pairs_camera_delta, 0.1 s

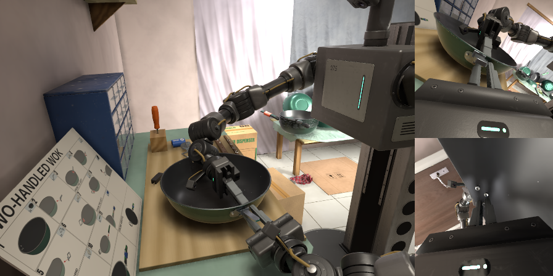R 88 163 638, 48 55 -68, 6 75 65, 7. L 104 182 617, -40 -33 86, 86 -46 22, 14. Base. Camera 475, -5 -93 -36

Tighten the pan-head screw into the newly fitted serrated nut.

R: position x=+0 y=-1 z=+0 rotation rx=-0.1 ry=+0.0 rz=+0.0 grip=-7 | L: position x=+0 y=+0 z=+1 rotation rx=+4.7 ry=+5.0 rz=-6.4 grip=+1 | base forward=+0 left=+0 turn_left=+0.0
